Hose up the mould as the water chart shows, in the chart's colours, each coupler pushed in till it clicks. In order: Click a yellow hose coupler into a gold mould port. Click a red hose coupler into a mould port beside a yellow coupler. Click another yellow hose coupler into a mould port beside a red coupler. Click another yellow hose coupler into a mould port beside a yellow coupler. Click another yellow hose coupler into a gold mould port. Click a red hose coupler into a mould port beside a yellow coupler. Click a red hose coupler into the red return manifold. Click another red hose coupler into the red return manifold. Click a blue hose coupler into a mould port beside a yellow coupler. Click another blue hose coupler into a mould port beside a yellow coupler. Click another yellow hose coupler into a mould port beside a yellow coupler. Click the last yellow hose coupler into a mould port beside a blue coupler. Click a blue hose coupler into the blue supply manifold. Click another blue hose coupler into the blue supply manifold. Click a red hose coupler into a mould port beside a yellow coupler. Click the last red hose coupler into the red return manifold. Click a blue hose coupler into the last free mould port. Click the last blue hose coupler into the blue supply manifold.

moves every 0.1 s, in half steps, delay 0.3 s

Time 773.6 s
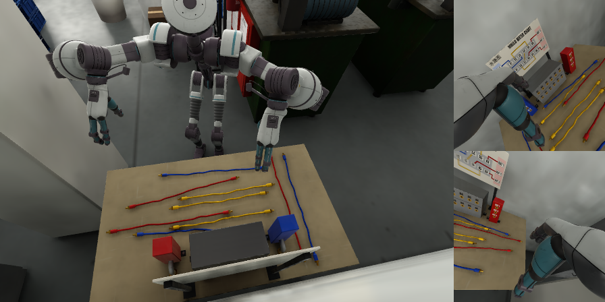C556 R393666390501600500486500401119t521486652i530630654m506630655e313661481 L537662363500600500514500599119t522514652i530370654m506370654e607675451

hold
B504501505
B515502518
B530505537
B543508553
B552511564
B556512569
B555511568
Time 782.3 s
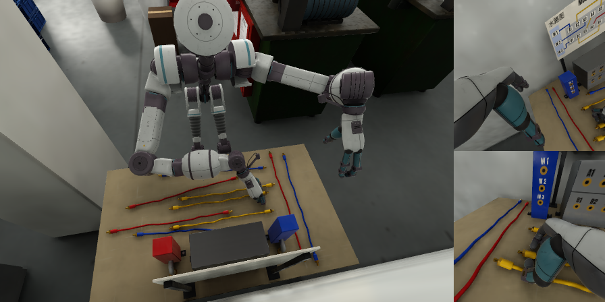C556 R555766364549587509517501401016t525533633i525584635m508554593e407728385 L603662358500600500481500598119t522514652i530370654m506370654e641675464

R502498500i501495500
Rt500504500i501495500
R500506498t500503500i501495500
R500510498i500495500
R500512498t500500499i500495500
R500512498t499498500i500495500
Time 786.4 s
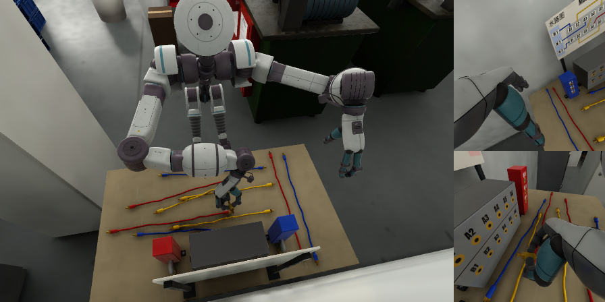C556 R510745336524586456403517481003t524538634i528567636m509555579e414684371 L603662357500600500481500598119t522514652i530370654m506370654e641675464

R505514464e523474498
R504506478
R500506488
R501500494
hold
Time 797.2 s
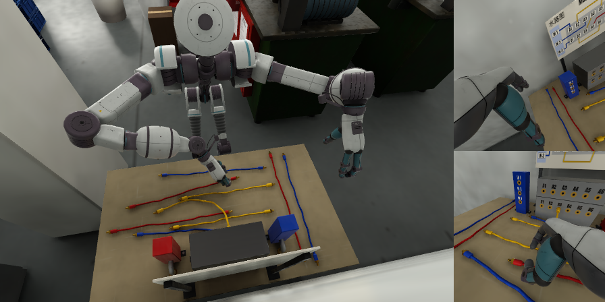C556 R508753381547587515531500405016t524532633i526583635m509554592e367665386 L603662357500600500481500598119t522514652i530370654m506370654e641676464

hold
hold
hold
R510506502
R521514506500502500500
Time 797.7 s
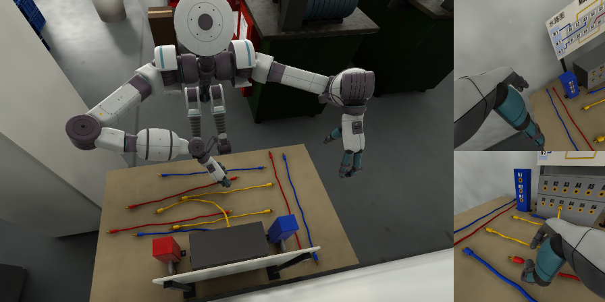C556 R508755381548587516531500405016t524532633i526583635m509554592e365671386 L603662357500600500481500598119t522514652i530370654m506370654e641676464

R534526513
R538536515500502500500
R532542512
R519540508e527534489
R507532503e513522494
R502520502
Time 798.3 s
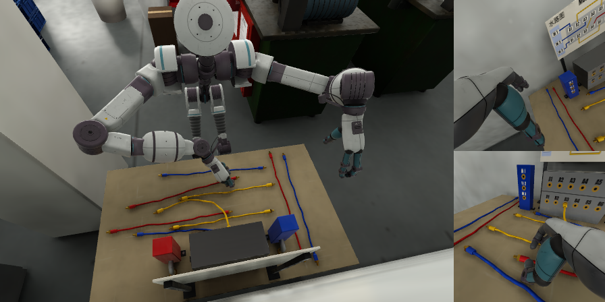C556 R514760383547587515530500405016t524532633i526583635m509554592e372676383 L603662357500600500481500598119t522514652i530370654m506370654e641676464

R500510500
hold
R502506500
Rt499501500
Ri500499500
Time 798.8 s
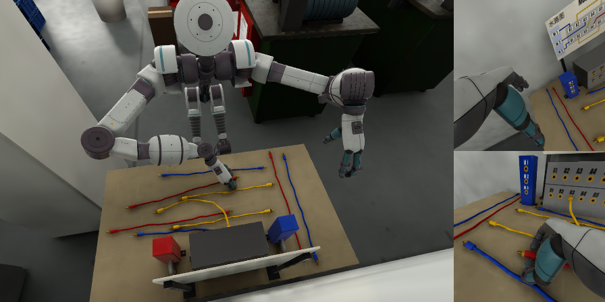C556 R516766384548587516530501405017t525532633i526583635m509554592e375681381 L603662357500600500481500598119t522514652i530370654m506370654e641676464

R502502500t500504500i501495500
R502498500t500505500
Ri501495500
R500504500t500504500i500495500
R500506500i500495500
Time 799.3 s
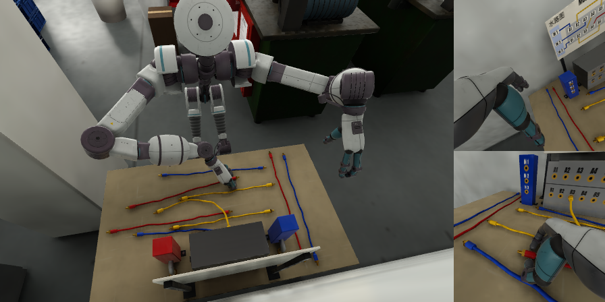C556 R516766384547587516530501405014t524533633i526581635m509554592e375681381 L603662357500600500481500598119t522514652i530370654m506370654e641676464

R498506500t499502500i500495500
R500508498t499502500i500495500
R500508498t499503500i501495500
Rt499502499i500497498
Rt500511496i502490494m500500497
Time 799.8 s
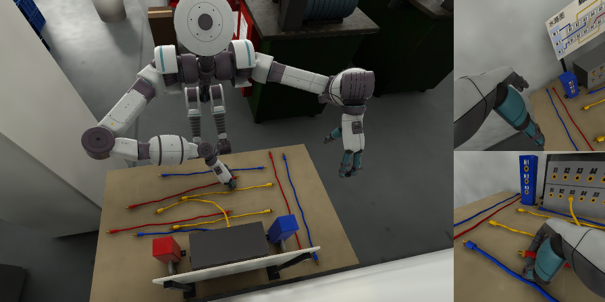C556 R516767384548587515530500405005t525538633i527573635m509554592e375682381 L603662358500600500481500598119t522514652i530370654m506370654e641676464

Rt501519492i503483490m500500496
Rt501520492i504482490m500500496
Rm500500496
Rt501520491m500500496
Rm500500496
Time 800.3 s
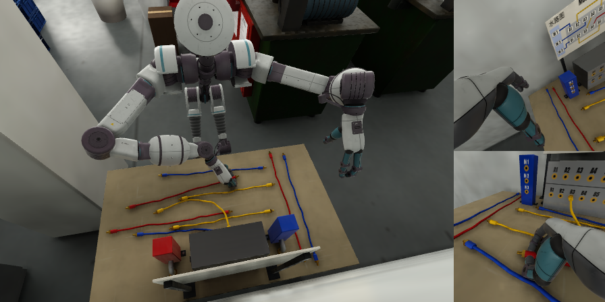C556 R516767384548587515530500405002t526540632i531570634m509554589e375682381 L603662358500600500481500598119t522514652i530370654m506370654e641676464

Rm500500496
hold
Ri504482490m500500496
hold
R500500498
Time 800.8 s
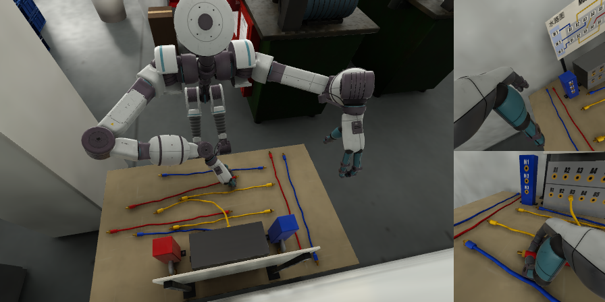C556 R517767384548587515530500405002t525540632i527570634m509555583e375682381 L603662358500600500481500598119t522514652i530370654m506370654e641676464

R500490498m500501498
R504472499500504500500
R512454502502510500500t502516493i503485492m500501499e516472491
R527438509504520501500t501512495i502489494m500501499e545466480
R543428510506532501500t501510496i502491495e577464470
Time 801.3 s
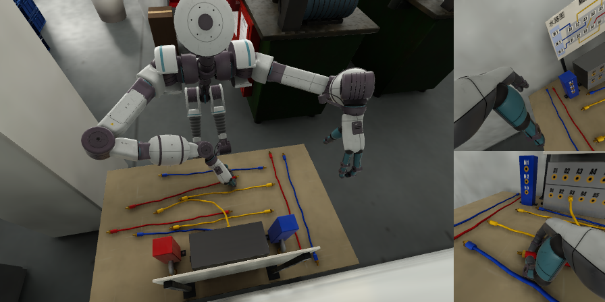C556 R517766384548587515530500405002t524540633i527570635m509555579e375682381 L603662357500600500481500598119t522514652i530370654m506370654e641676464

R557422511509546504500t502512495i502489494
R561424510512556502500t502514494i503487493
R545432496514560503500t503516492i503485491m500500501
R519442477514562501500t503518492i503483490
R483452450512562500500t503520490i502482488e540484493
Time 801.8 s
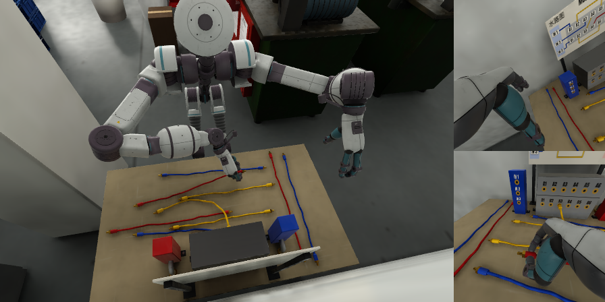C556 R526749386550586507503506400003t524540633i527570635m509556578e388674376 L603662357500600500481500598119t522514652i530370654m506370654e641676464

R456464431513564498500i503482489e504486499
R439474415511564496500e479492504
R434482410511564494500e468502506
R432488406509562494500
R432502410509562494500
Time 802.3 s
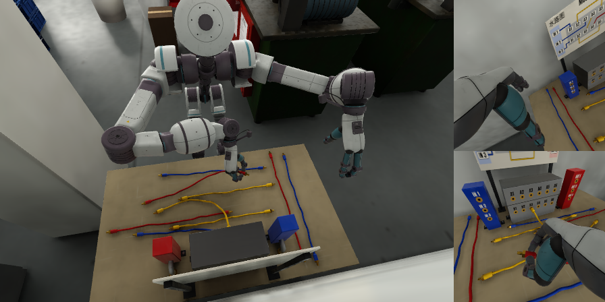C556 R525736375551586490451519415003t524541633i528570635m509556578e404671372 L603662357500600500481500598119t522514652i530370654m506370654e641676464

R432512408510564492500
R432522408508564491500
R436528408506560491500
R443532412504554491500
R459536417501544492500e498520502
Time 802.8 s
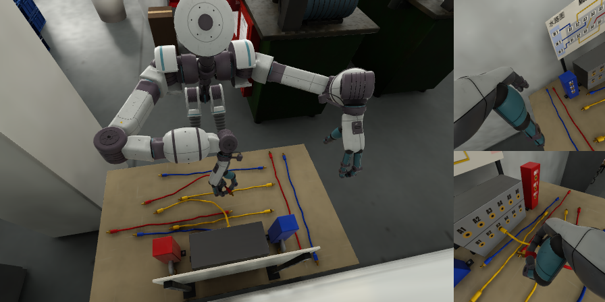C556 R508735351546584471416530455003t524541633i528570635m509556578e395674374 L603662357500600500481500598119t522514652i530370654m506370654e641676464

R474538422501532494500
R491538431500518498500
R501536441
R507526452
R507516465498500500500
